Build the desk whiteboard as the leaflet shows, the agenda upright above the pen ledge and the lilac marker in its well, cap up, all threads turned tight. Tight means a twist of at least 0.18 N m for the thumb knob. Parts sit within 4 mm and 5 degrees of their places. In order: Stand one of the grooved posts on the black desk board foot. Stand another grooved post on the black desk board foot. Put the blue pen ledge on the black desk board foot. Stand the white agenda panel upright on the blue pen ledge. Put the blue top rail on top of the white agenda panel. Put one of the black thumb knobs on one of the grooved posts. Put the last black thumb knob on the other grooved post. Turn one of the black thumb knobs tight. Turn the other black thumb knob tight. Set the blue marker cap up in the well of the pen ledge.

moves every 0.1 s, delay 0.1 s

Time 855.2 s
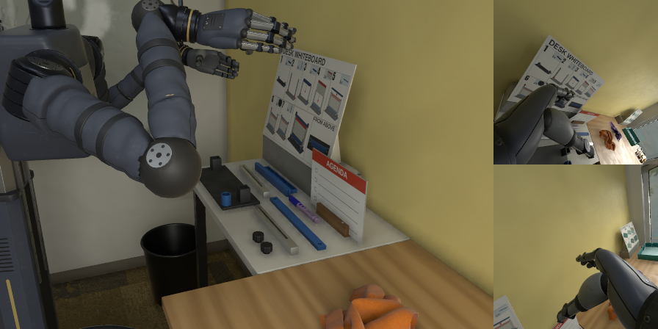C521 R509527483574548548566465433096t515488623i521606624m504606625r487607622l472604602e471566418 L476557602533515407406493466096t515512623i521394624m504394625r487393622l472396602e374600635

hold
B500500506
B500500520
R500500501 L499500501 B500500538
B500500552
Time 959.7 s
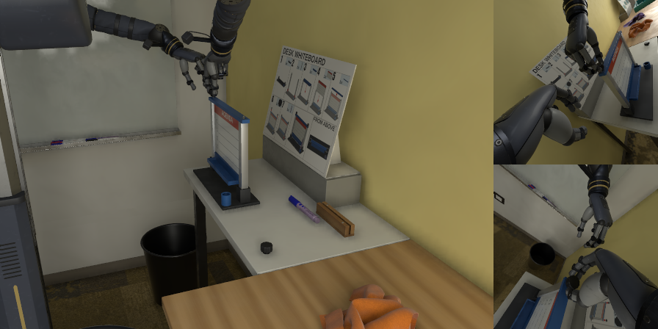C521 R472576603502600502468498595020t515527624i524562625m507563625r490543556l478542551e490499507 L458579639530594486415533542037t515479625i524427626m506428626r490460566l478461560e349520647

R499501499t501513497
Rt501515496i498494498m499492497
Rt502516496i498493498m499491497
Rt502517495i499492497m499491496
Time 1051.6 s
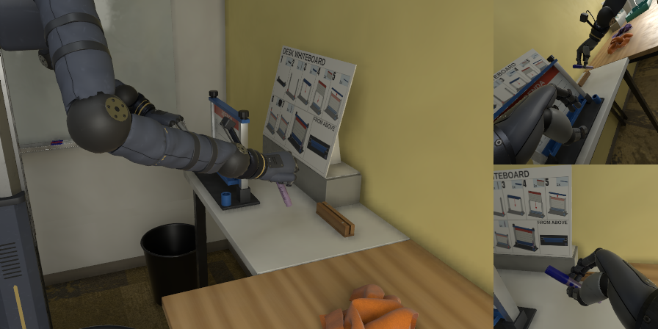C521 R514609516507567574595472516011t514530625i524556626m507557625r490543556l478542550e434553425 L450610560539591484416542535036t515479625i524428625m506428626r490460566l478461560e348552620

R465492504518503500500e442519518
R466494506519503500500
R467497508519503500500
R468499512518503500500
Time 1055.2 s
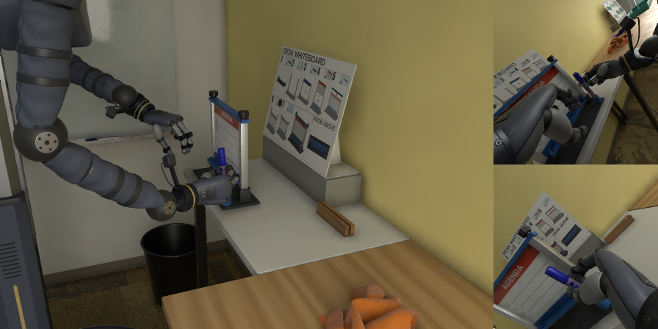C521 R484616537516502599599497484011t513530625i524556625m507557625r490543556l478542550e403568460 L450610560539591484416542535036t515479625i524428625m506428626r490460566l478461560e348552620

R501505500500500502500
R503509500501500505500
R504509499501500506500
R504508499500500505500
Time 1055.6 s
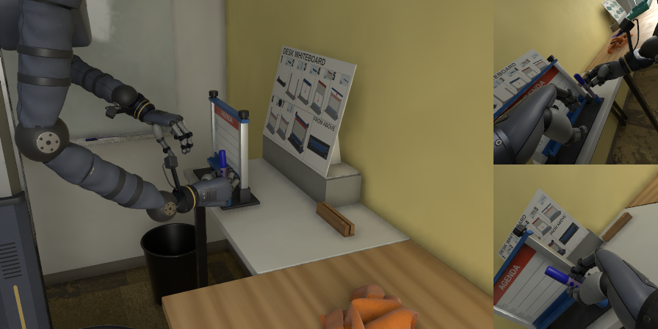C521 R484618537516502599599502484011t513530625i524556625m507557625r490543556l478542550e404568460 L450610560539591484416542535036t515479625i524428625m506428626r490460566l478461560e348552620

R502506499
R500502500500500501500
hold
hold
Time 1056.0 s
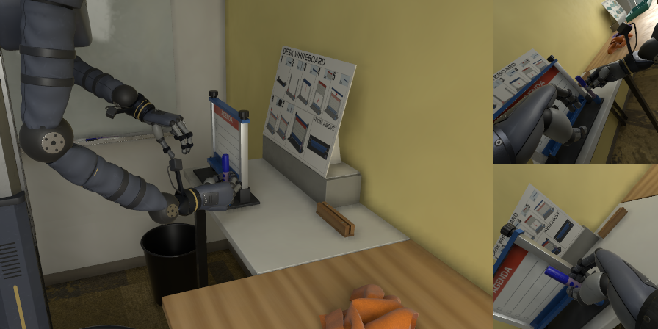C521 R485620537516503599599505484011t513530625i524556625m507557625r490543556l478542550e405568461 L450610560539591484416542535036t515479625i524428625m506428626r490460566l478461560e348552620

Rt503516496i499493498m499493498
Rt501505499i500498499m500498499
Rt500499500i500501500m500501500
Rt500498500i499502500m500502500
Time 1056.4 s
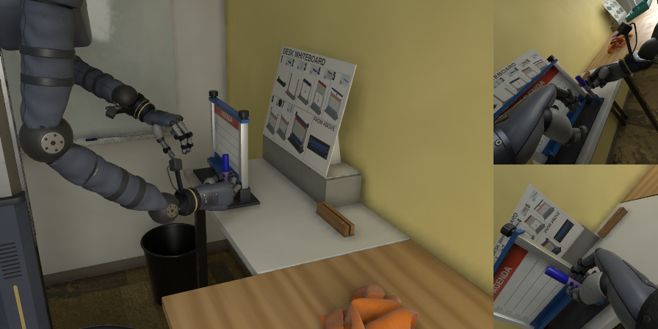C521 R485620537516503599598505484013t514530625i524557626m507558626r490543556l478542550e405568461 L450610560539591484416542535036t515479625i524428625m506428626r490460566l478461560e348552620

Rt500497500i500503500m500503500
Rt500496500i500504500m500504500
Rt501490499i500513499m500512499r500498504l500498504
Ri500514500m500513500l500499503
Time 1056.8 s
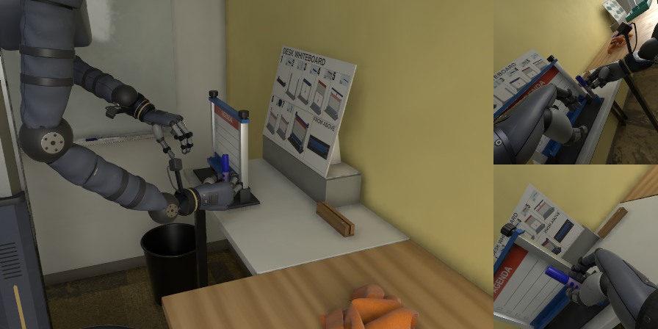C521 R485620537516503599598505484022t513525625i524561626m507562626r490543556l478542551e405568461 L450610560539591484416542535036t515479625i524428625m506428626r490460566l478461560e348552620

Rt501495500r500498507l501498505
Rt501499500r500499504l501499502
Rr500500504l500500502
Rr500500502l500500502
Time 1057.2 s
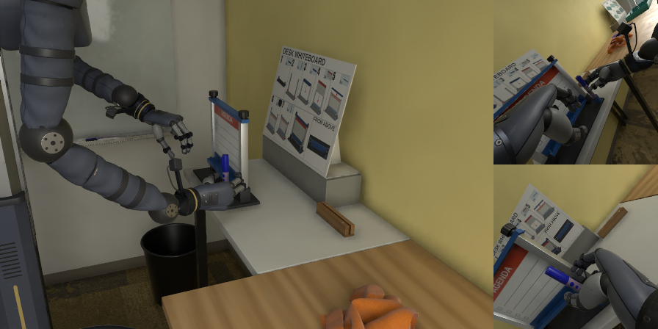C521 R485620537516503599599505484040t515519625i524574626m507574626r490541563l478540556e405568461 L450610560539591484416542535036t515479625i524428625m506428626r490460566l478461560e348552620

Rr500500502
Rr500500502
Rl500500502
R500500499
Rl501500501
R499500497l501500501
R499500494
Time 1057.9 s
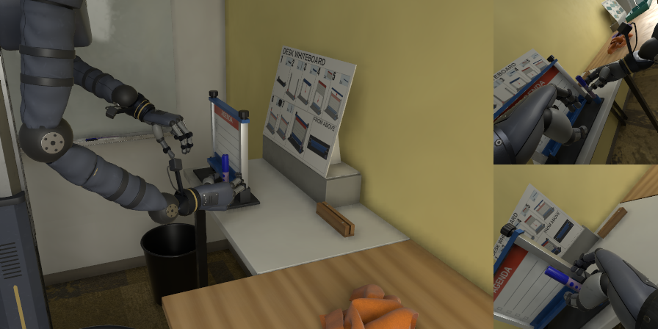C521 R485620537516503599599505484040t515519624i524574626m507574626r490541566l478540559e405568460 L450610560539591484416542535036t515479625i524428625m506428626r490460566l478461560e348552620

R498499488r500499500
R496497482e493497490
R493493477e488495484
R490488475
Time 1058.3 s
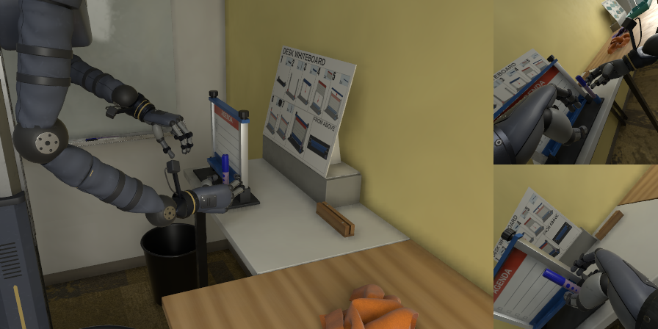C521 R484620532516503599598505484040t515519624i524574626m507574626r490540566l479539560e403567457 L450610560539591484416542535036t515479625i524428625m506428626r490460566l478461560e348552620

R487483472
R485480472
R488483478
R492487485
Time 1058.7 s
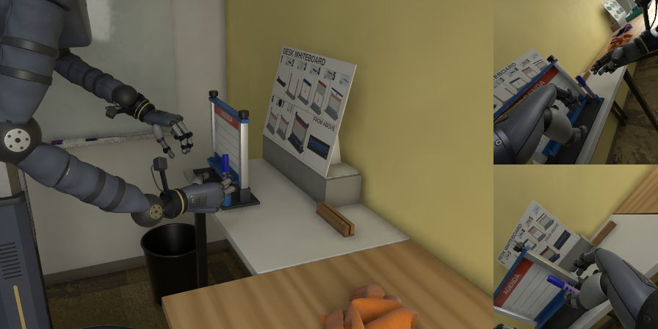C521 R479613520516503599598506484040t515519624i524574626m507574626r490540566l479539560e395562445 L450610560539591484416542535036t515479625i524428625m506428626r490460566l478461560e348552620

R496493492
hold
hold
hold
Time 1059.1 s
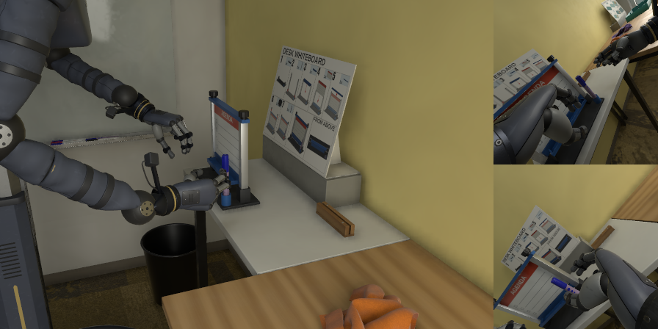C521 R476609516516503599599505484040t515519624i524574626m507574626r490540566l479539560e392560441 L450610560539591484416542535036t515479625i524428625m506428626r490460566l478461560e348552620

hold
hold
hold
R500500500
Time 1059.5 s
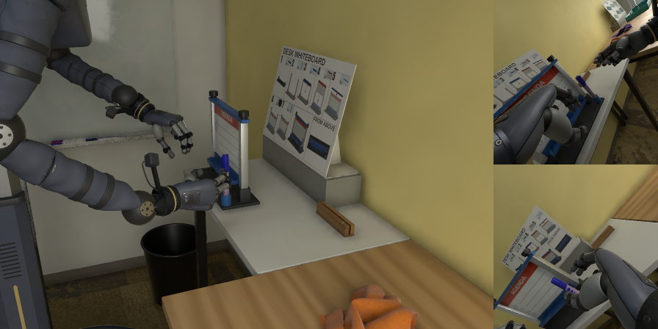C521 R476609516516503599599505484040t515519624i524574626m507574626r490540566l479539560e392560441 L450610560539591484416542535036t515479625i524428625m506428626r490460566l478461560e348552620

hold
hold
hold
hold
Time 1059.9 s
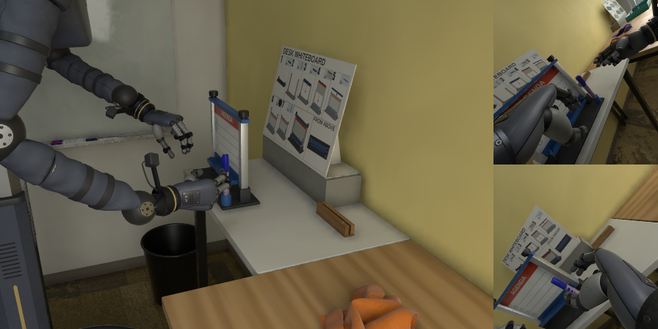C521 R476609516516503599599505484040t515519624i524574626m507574626r490540566l479539560e392560441 L450610560539591484416542535036t515479625i524428625m506428626r490460566l478461560e348552620

done
